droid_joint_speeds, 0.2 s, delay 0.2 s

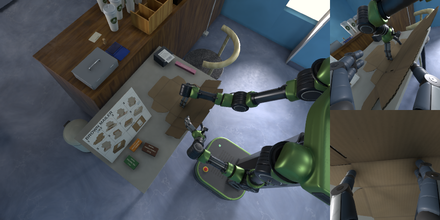R joints -19 28 61 -38 -103 -75, 593 -111 796, -3 1 -100, 2 100 1, 126, tips 0 -76 145, 12 74 146, -12 75 146. L joints 8 -17 118 59 -97 -8, 454 71 944, 69 -68 -24, -68 -50 -53, 97, tips 0 59 145, 12 -55 147, -12 -55 147. Torso joints 633. Base. Camera 389 567 2170, 19 -34 -92, -82 -57 4

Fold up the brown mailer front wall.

[0.00, 0.00, 0.01, 0.00, 0.00, 0.00, 0.06, 0.000, 0.000, 0.000, 0.000, 0.000, 0.000, 0.000, 0.000, 0.000, -0.01, -0.06, 0.00, -0.13, -0.05, -0.27, 0.26, 0.000, 0.000, 0.000, 0.000, 0.000, 0.000, 0.000, 0.000, 0.000, 0.000, 0.000, 0.000, 0.00]
